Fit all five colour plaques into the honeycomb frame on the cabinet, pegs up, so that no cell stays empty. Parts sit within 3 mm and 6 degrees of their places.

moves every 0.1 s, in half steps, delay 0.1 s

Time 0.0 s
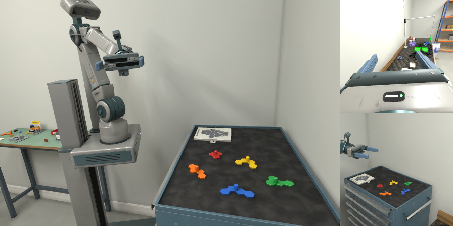C516 R465503395514507401401502486110e397468509

hold
B503500495
B509500481
B517499462
R502500498 B525499445
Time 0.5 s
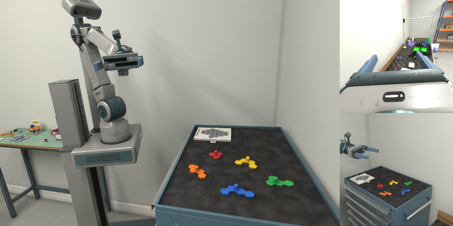C516 R464503393511507401401502489110e399468509

B529498436
B530498435
B528498439
B524499451
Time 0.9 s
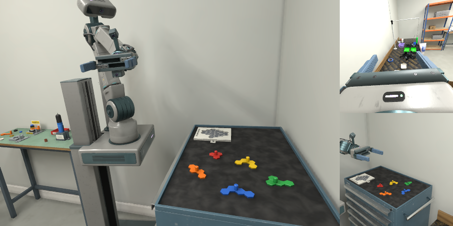C516 R457503384493507400400502507110e413468510

B516499467
B507500485
R498500502
hold
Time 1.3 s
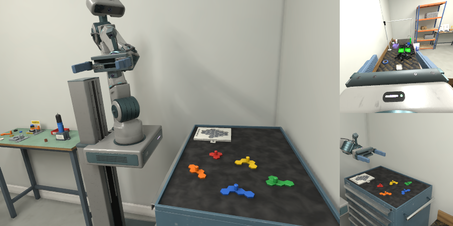C516 R453503380484507401401502516110e422468510

hold
hold
hold
hold
R507508497504502503500
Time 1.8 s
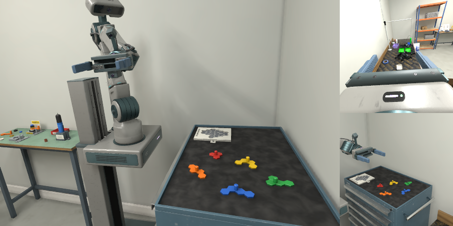C516 R453503380485507401401502516110e422468510

R516520493509502508500
R529538485515506515500
R542554482521510520500
R555568478528512524500
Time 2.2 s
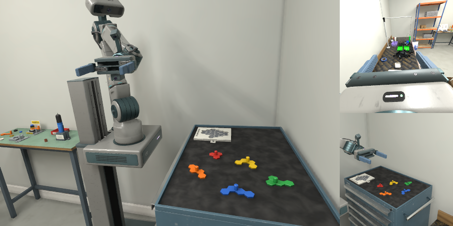C516 R456507379482511402402495518110e426466506

R559572479532514522500
R562574483533516519500
R565572490532516514500
R568570497531512510500
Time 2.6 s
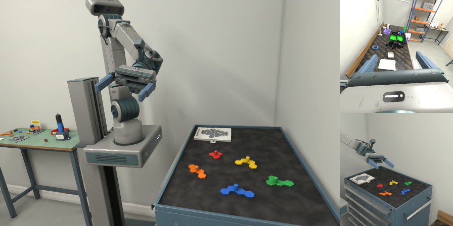C516 R468522375469528409406475524110e440463489

R569570503529510506500
R567572511528508501500
R570574517527504497496
R569574523526500493500
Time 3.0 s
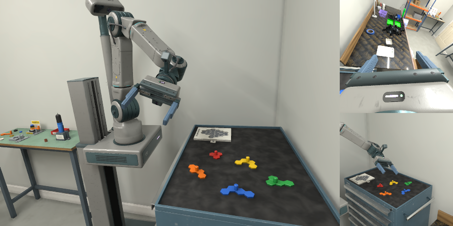C516 R483537376460544420410464525110e454465476

R567576531526496491486
R566578537525490486500
R567578543524486482488
R564576551523482478500
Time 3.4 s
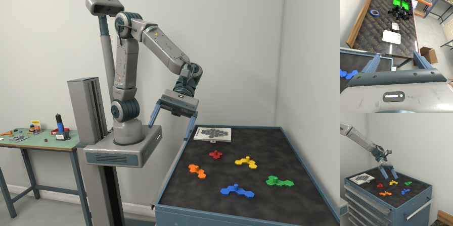C516 R497554382465561429408465516096e462467470

R563578555523478476490
R560578558523474474500
R556578561521474474496
R548570558519476473500
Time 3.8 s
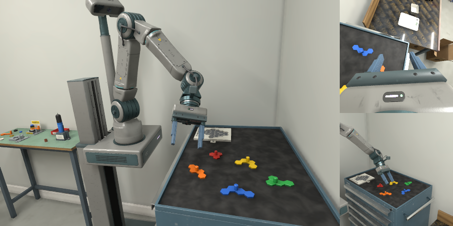C516 R511570394487577437402480496074e464468469

R539560552517478477500
R526542535512482482500
R516526523506488489500
R506512511503496494500
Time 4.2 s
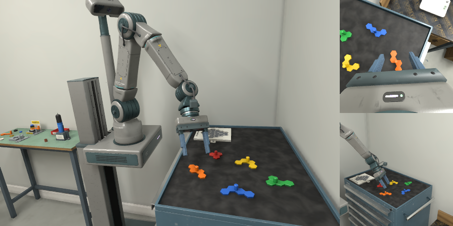C516 R519583405509584446402497479070e465468469

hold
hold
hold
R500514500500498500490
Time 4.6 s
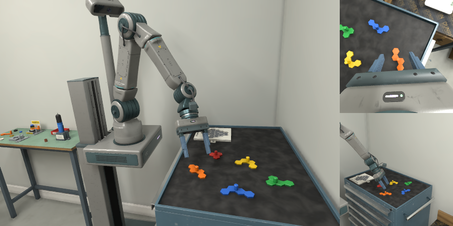C516 R520585406512584448403500477070e465468469

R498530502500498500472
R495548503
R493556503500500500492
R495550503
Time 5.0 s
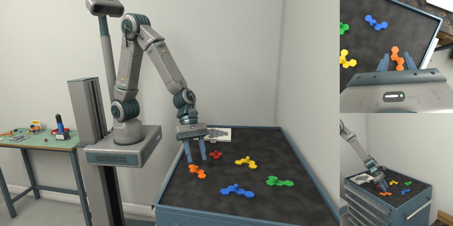C516 R519592407513584448403500476033e469470466

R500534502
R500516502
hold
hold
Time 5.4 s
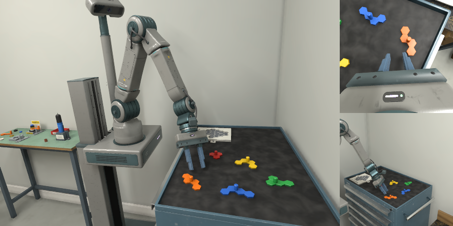C516 R519598407513584448403500476034e475473463

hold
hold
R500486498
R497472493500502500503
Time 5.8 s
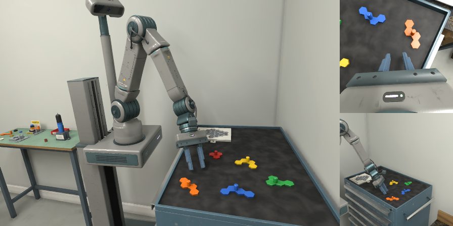C516 R519598407512585448403500476034e475473463

R485460471500508500500
R472460444500516500506
R461474417500528500500
R456496410500534500494
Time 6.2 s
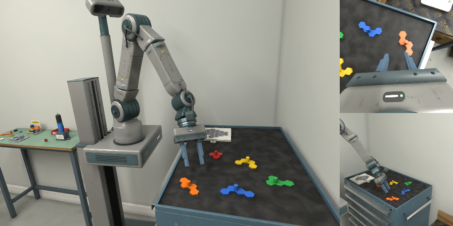C516 R515590399508584447401500485043e470471464

R466524432500526500500e517522452
R481542462498516500500
R493540484498506500497
R500530498
